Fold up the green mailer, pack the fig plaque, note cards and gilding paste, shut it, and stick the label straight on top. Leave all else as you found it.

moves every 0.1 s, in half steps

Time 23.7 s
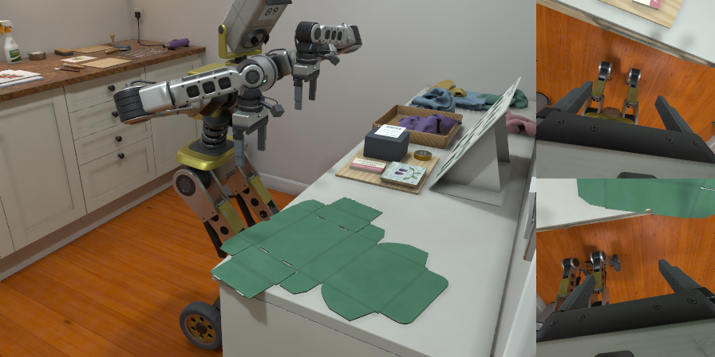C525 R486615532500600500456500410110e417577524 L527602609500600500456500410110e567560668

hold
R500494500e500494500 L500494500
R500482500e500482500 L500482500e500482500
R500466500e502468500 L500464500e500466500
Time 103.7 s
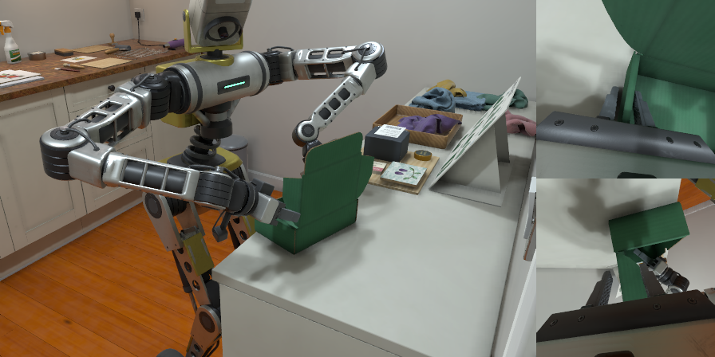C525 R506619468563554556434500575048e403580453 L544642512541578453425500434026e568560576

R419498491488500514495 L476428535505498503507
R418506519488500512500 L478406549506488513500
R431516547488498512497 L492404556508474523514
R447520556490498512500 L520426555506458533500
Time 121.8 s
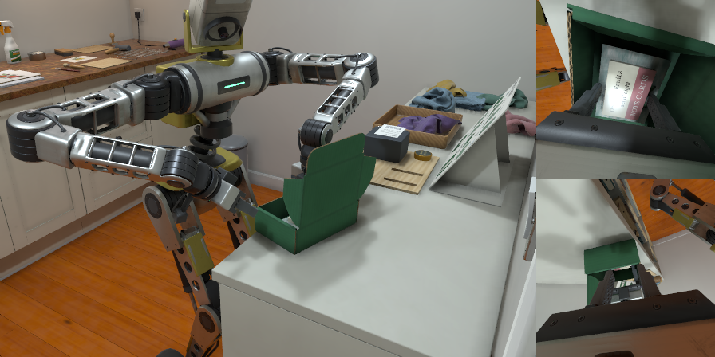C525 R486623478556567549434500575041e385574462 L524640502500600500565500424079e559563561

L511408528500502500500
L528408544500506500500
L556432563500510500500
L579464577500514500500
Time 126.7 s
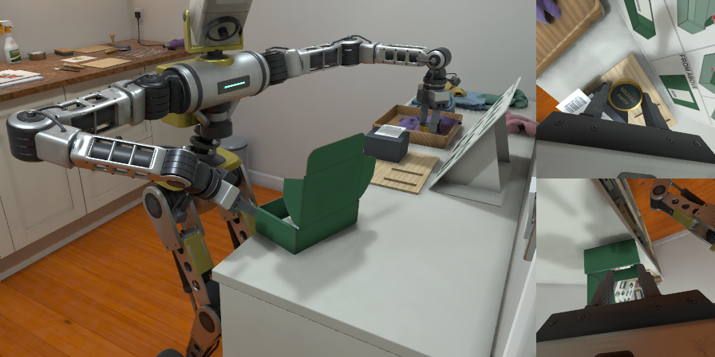C525 R486623478556567549434500575041e385574462 L625619603500600500519500402054e565566643

L476500478500498500500e497492505
L448500449500494500500
L425498426500490500500
L415498416500488502500
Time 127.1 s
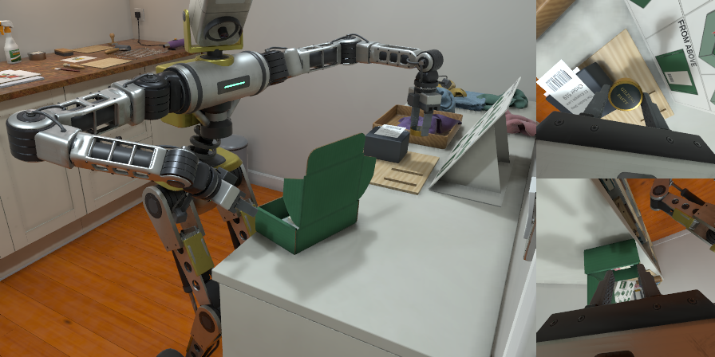C525 R486623478556567549434500575041e385574462 L613619591501600500524500403054e564565645

L410498411498488502500
L408498411498488500500
L408498411498488500500
L408498411500490502500e519480458
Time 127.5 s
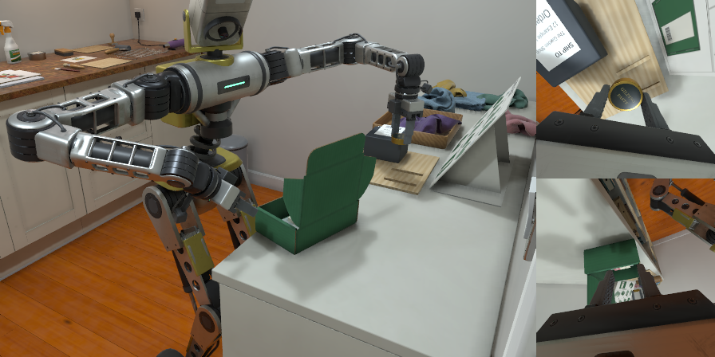C525 R486623479556567549434500575041e385574462 L593618572500600500532500405054e567564641

L410498411500490502500e521474447
L410498411500488500500e521476439
L408498411498488502500e521480427
L410498411498488502500e518478421
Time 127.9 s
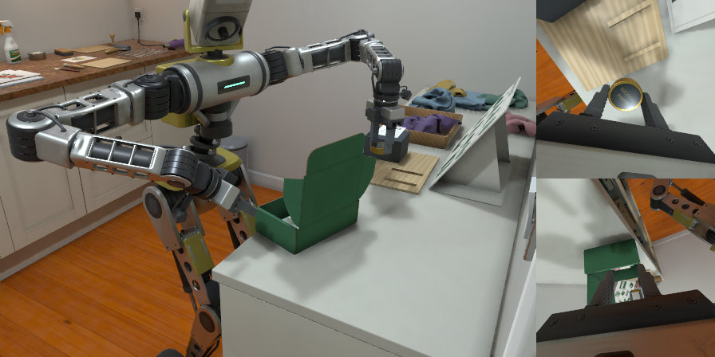C525 R486623479556567549434500575041e385574462 L574618553500600500540500408054e571559627

L410498411498488500500e514476410
L410500411500488500500e508476401
L408502411500488500500
L408502411498486500500
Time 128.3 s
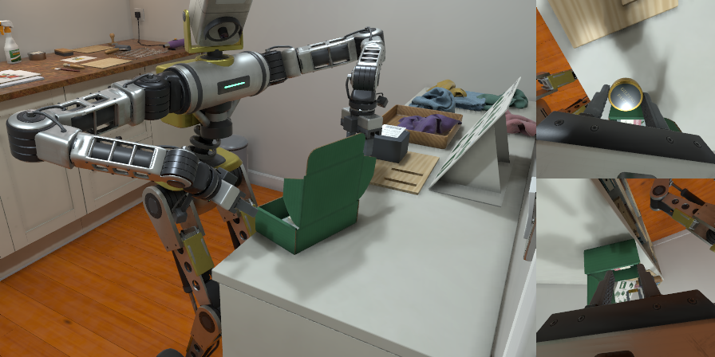C525 R486623478556567549434500575041e385574462 L554618534500600501548501412054e573554606

R500500500 L409504413498484500500
L411506413498482502500
L411506413498482502500e466490390
L411510415498484500500
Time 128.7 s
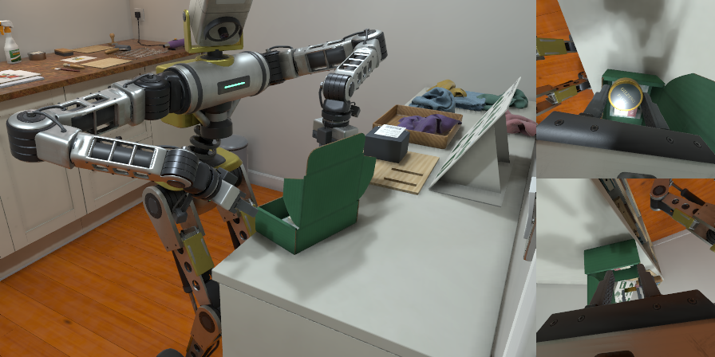C525 R486623478556567549434500575041e385574462 L535619515500600501559501420054e568552581

L423530423498486500500
L441558436500488500500
L468576457
L490580477498498500500
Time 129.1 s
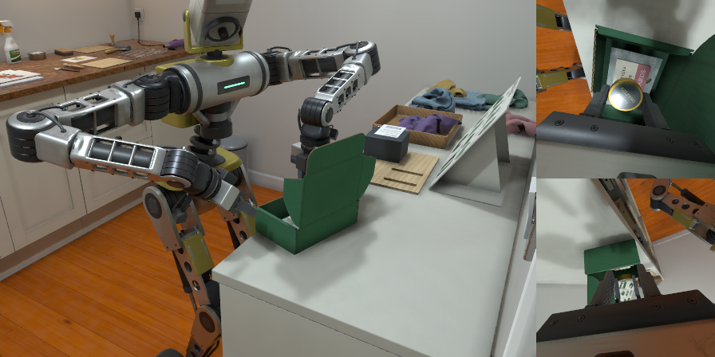C525 R486623478556567549434500575041e385574462 L524632503500600501565501424054e560557564

L501562492
L502540498
L502520500
hold
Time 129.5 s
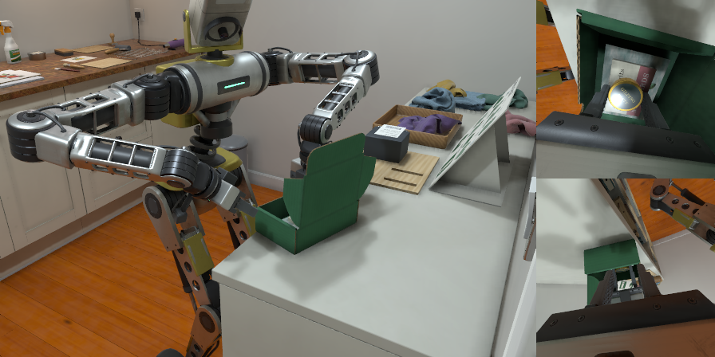C525 R486623478556567549434500575041e385574462 L524640503499600500565500424054e560563562

hold
hold
hold
L500500500500500500513
hold
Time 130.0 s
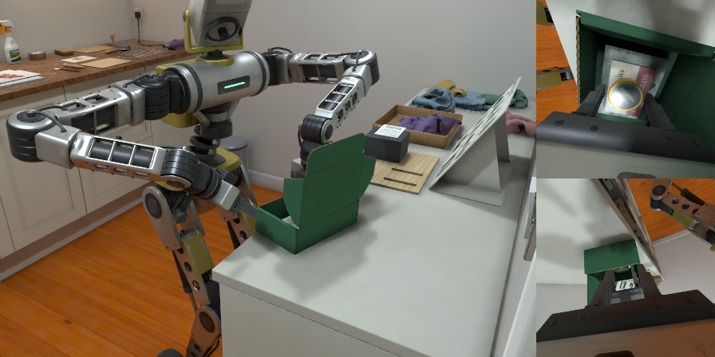C525 R486623479556567549434500575041e385574462 L524640503499600500565500424067e560563562

hold
hold
L499482504
L498436513
L509406525492502503482
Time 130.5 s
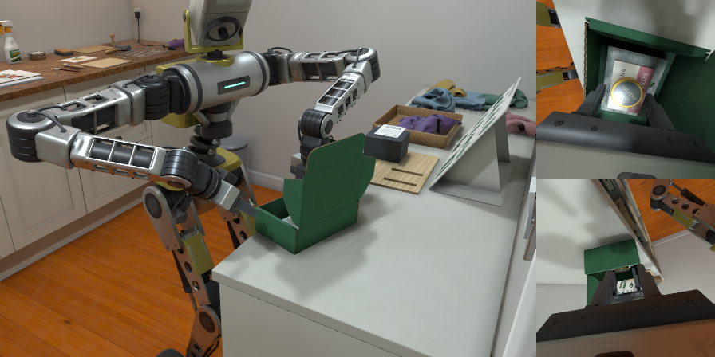C525 R486623478556567549434500575041e385574462 L524634504499600500565500424067e560560563

L535416544480506514500
R507500517498500502491 L562444562468512524477e568496650
R522500553497502505500 L580468569461516530500
R536510583495502505496 L585482564456520528492
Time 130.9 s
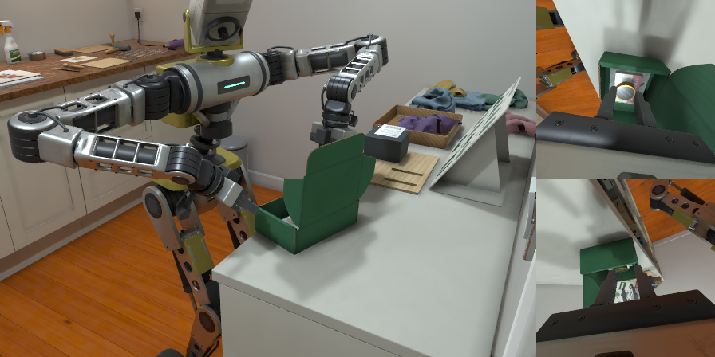C525 R488623483555568548434500575032e386575461 L535620515484596479559493420030e573558593

R549534589495502505500 L588492549456526524500
R555556579 L590496534455530520493
R554562559 L594498523455528520500
R540552539 L589498508462520527496
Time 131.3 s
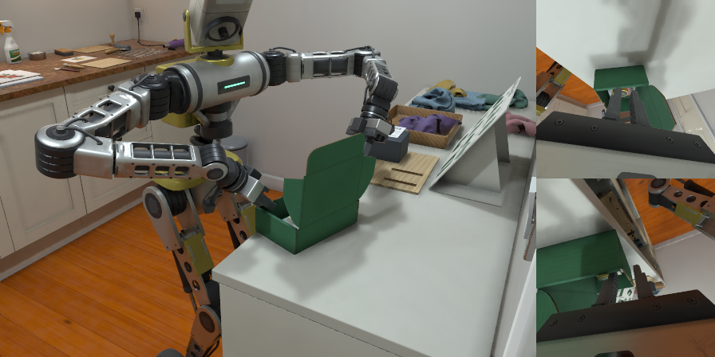C525 R499633500554570547434500576028e402580454 L555619524461580454546474415015e574572621

R519530517 L575500478481502540500
R504510501500502500472 L558502451499488551500
L545504437508480553500
L522504433509480549497e502526422
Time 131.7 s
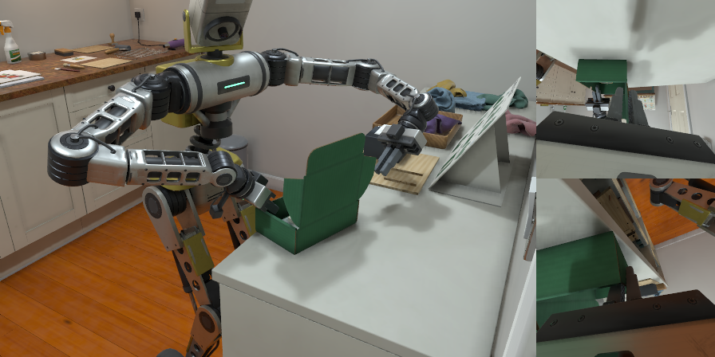C525 R501637502554570546435500576003e405582453 L568619515440560447558486420011e575580612

L475506429507486535500e499518437
L442506441504492520509e497512464
L450504481501496508500
L470502512500498502523
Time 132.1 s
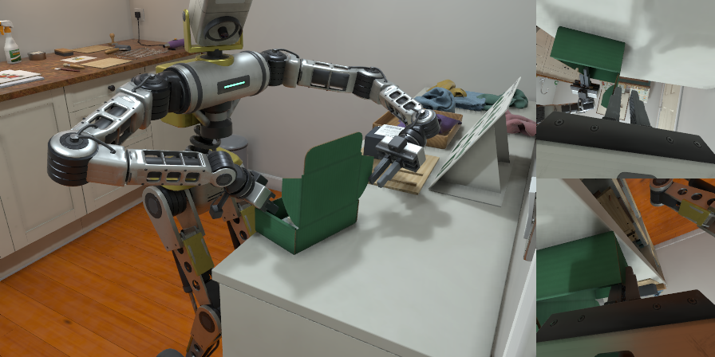C525 R501637502554570546435500576003e405582453 L561620505434550444565500424015e574583603

L472500515
L464500503500500500509
L453500488
L449500479500500500496
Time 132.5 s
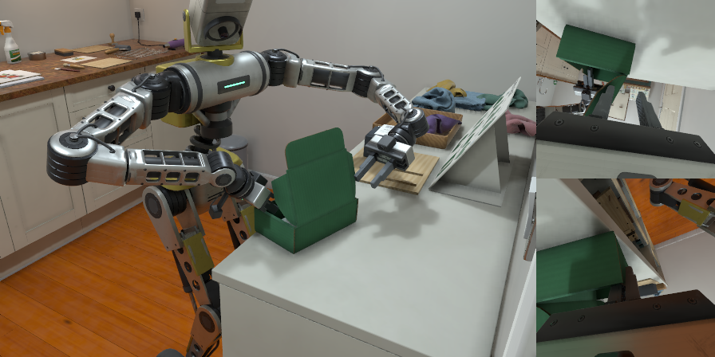C525 R501637502554570546436500576003e405582453 L554620506434550444565500424039e574583607

L452498472
L462498472500500500488
L475498476
L483498477498500500490
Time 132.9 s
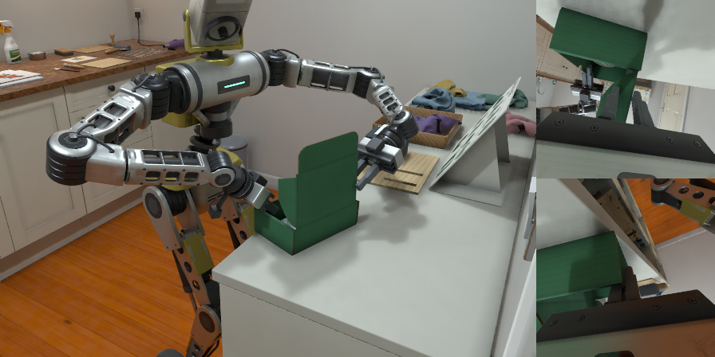C525 R501637502555570545436500577003e405582453 L547620501434550444565501424024e574583603

L490500481
L491500485500502500495
L494500487
L494500491500500500497
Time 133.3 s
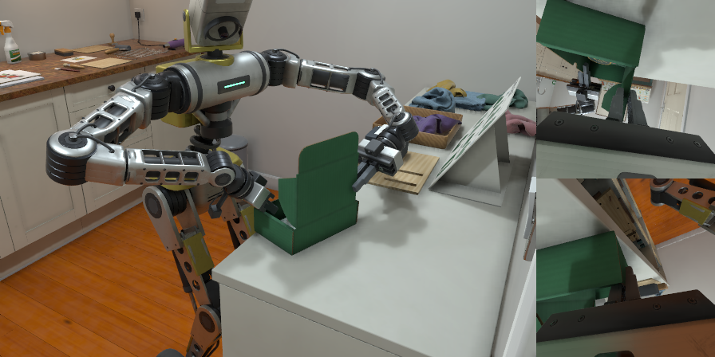C525 R501637502554570546436499577003e405582453 L546620498434550444565500424009e574583600

hold
L496500503500500500524
L500500512
L512500522500500500516
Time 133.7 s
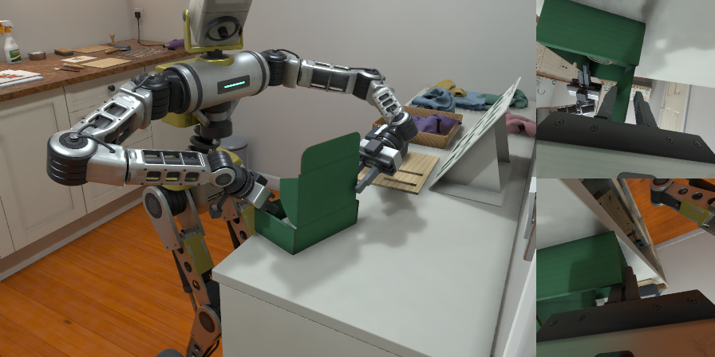C525 R501637502554570546436500577003e405582453 L546620499434550444565500424030e574583601

L528500529
L535498534500500500516e503490526
L531496537504500497500
L527478536510500488510
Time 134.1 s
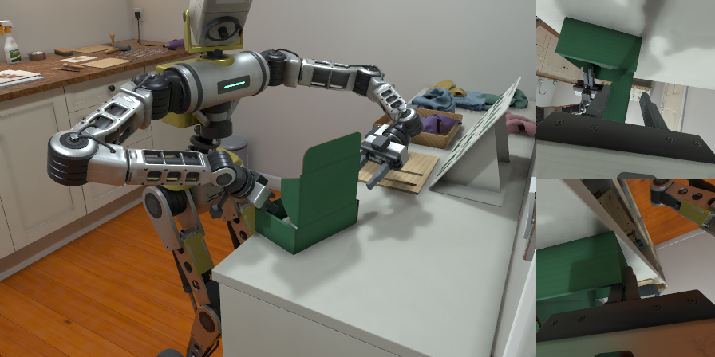C525 R501637502554570546435500576003e405582453 L552619506435551444565500424052e575581607

L530444533522500476500
L536412528530500466512
L532406521535500459500
L516416509537502457514
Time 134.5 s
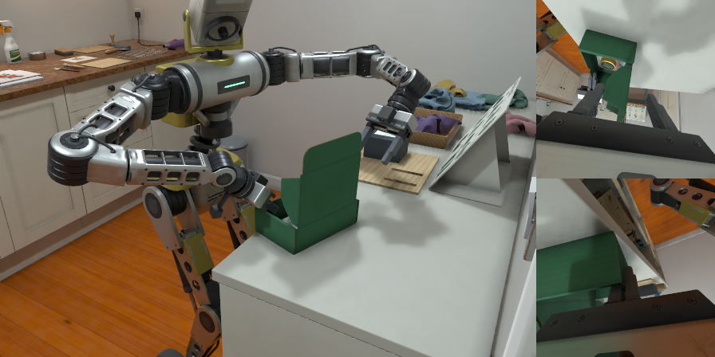C525 R501637502554570546435500576003e405582453 L559604512449574456565500424074e575565607

L494434491537500457500
L475452472537500459511
L456468457537500459500e456418396
L441482444534500461500
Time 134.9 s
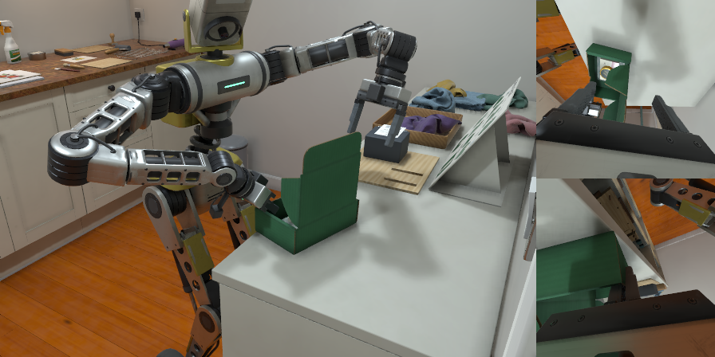C525 R501637502554570546435500576003e405582453 L555593507476595480565501424099e569547590

L427500434527500469500
L421514433522500474500
L426518438516500479500
L440514450511502484500
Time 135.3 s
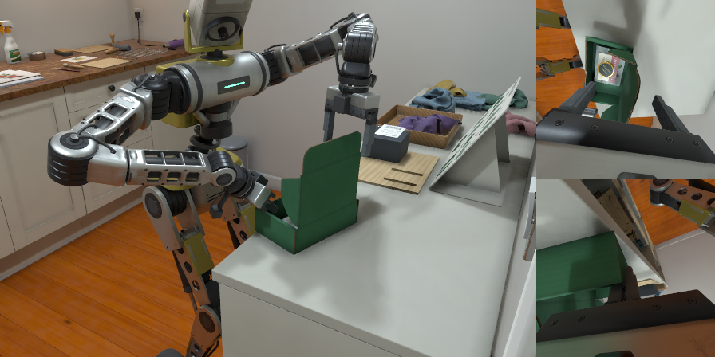C525 R501637502554570546435500576003e405582453 L539594493496600497565500424099e554540566

L469508473507502493500
hold
hold
hold
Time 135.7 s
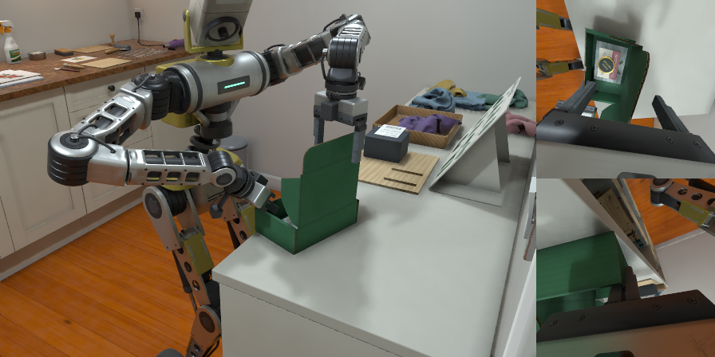C525 R501637502554570546435500576003e405582453 L535595490500600501565501424099e550541560

L501506496484500489461
L505512493469500475460
L505508495464500470460e507462539
L505504495464498470460
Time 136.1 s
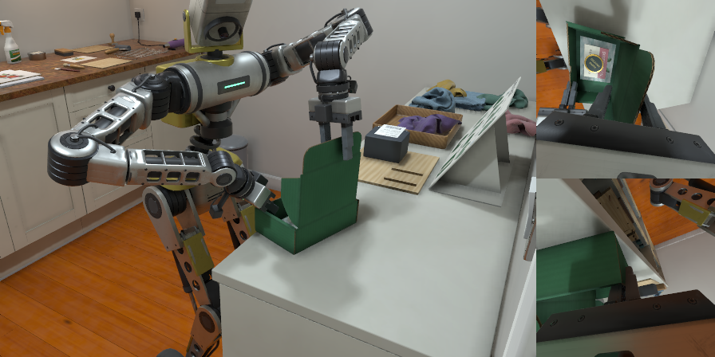C525 R501637502554570546435500576003e405582453 L536597489514597483563478426047e552536566

L504502497464498470460
L500504500466500472500
L500502498478500482500
L502502498495500495533
